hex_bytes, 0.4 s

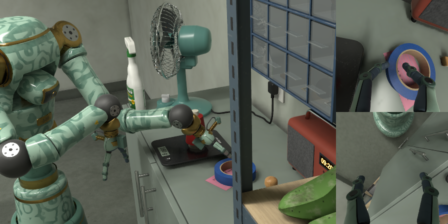R -186 609 1073, 0 100 0, 50 0 87, 83, tips 0 -50 96, 0 49 97. L 111 644 1169, 69 73 -1, 26 -26 -93, 20, tips 0 22 96, 0 -9 97. Camera 687, -3 39 92, 100 8 0

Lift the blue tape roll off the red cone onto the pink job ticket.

8008008008008008000008008008008008008007F489054B8008008005068008A680280072A801
